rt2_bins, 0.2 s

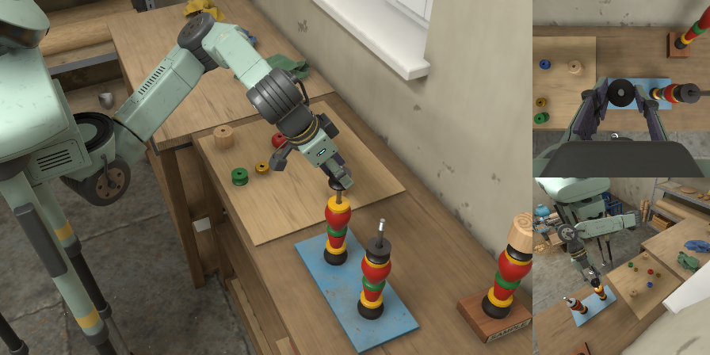R 641 -275 276, 50 -4 -87, -8 -100 0, 42. Base. Camera 217 -881 953, 30 67 -68, 89 -46 -6

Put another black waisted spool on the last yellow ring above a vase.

0 128 128 104 128 128 128 183 128 128 128
